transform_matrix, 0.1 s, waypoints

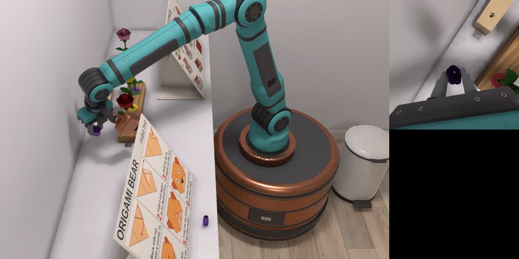R 809 -102 70, 6 -25 -97, -97 -24 0, 31. Base. Camera 1110 989 1048, -40 -62 -67, -84 55 0
matrix: 0.237 -0.970 0.061 0.809 -0.937 -0.245 -0.251 -0.102 0.258 0.002 -0.966 0.070; gripper: 0.031
base: 0.000 0.000 0.000

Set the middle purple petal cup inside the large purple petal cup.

matrix: 0.237 -0.970 0.062 0.807 -0.936 -0.245 -0.251 -0.101 0.259 0.001 -0.966 0.114; gripper: 0.030
base: 0.000 -0.001 0.001
